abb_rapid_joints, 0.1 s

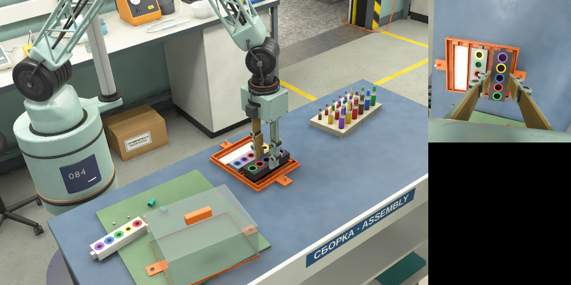R joints -42 40 112 0 28 -53, 560 477 64, 0 0 -100, 99 10 0, 51. Torso joints 146. Base. Camera 1498 -234 930, -72 41 -56, 54 83 -9
MoveAbsJ [-42.1,39.7,111.9,-0.4,28.4,-53.5], vmax, fine, tool0;
g_MoveTo 51.1;
Set_torso [145.7];
Set_base [0.0,0.0,0.0];

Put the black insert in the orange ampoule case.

MoveAbsJ [-42.1,39.8,112.1,-0.4,28.1,-53.5], vmax, fine, tool0;
g_MoveTo 45.5;
